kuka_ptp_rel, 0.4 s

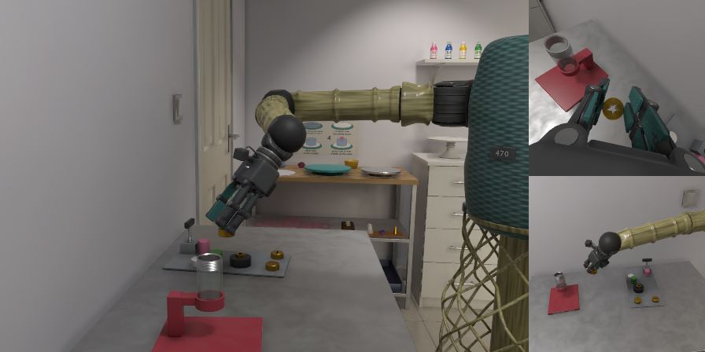R joints 87 55 85 114 46 71 75, 825 -258 194, 65 -9 -76, -13 -99 1, 35. Torso joints 668. Camera 1332 584 448, -58 -80 -16, -81 59 1

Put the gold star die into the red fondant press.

PTP_REL {A1 1.30, A2 -8.51, A3 1.10, A4 -6.33, A5 2.87, A6 -0.31, A7 -3.23}
GRIP(29.5)
